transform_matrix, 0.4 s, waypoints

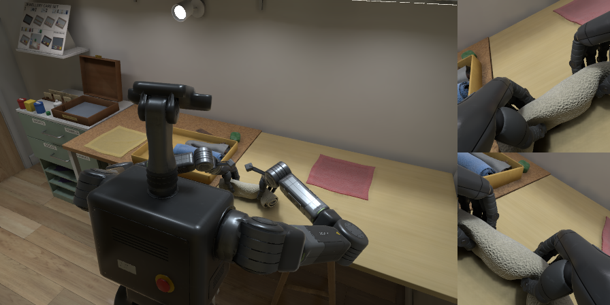R 550 -64 784, -4 27 -96, 98 21 2, 16, tips 17 29 124, 21 60 126, 4 59 126, -13 54 122, -28 55 109. L 542 48 783, 0 -28 -96, -100 7 -2, 14, tips 17 -31 125, 21 -62 125, 3 -58 126, -12 -55 122, -28 -55 109. Base. Camera -392 -356 1602, 77 35 -54, 41 -91 -1
right matrix: -0.206 0.978 -0.041 0.550 0.939 0.209 0.272 -0.064 0.274 0.018 -0.961 0.784; gripper: 0.016; thumb: 0.017 0.029 0.124; index: 0.021 0.060 0.126; middle: 0.004 0.059 0.126; ring: -0.013 0.054 0.122; little: -0.028 0.055 0.109
left matrix: -0.076 -0.997 -0.005 0.542 -0.958 0.074 -0.276 0.048 0.275 -0.016 -0.961 0.783; gripper: 0.014; thumb: 0.017 -0.031 0.125; index: 0.021 -0.062 0.125; middle: 0.003 -0.058 0.126; ring: -0.012 -0.055 0.122; little: -0.028 -0.055 0.109
base: 0.000 0.000 0.000

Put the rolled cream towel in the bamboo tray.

right matrix: -0.216 0.976 -0.032 0.550 0.939 0.216 0.269 -0.063 0.269 0.028 -0.963 0.802; gripper: 0.002; thumb: 0.016 0.039 0.121; index: 0.020 0.053 0.124; middle: 0.005 0.055 0.124; ring: -0.013 0.053 0.121
left matrix: -0.065 -0.998 0.000 0.545 -0.959 0.063 -0.276 0.049 0.275 -0.018 -0.961 0.802; gripper: 0.001; thumb: 0.016 -0.042 0.121; index: 0.021 -0.056 0.124; middle: 0.004 -0.052 0.124; ring: -0.012 -0.052 0.121
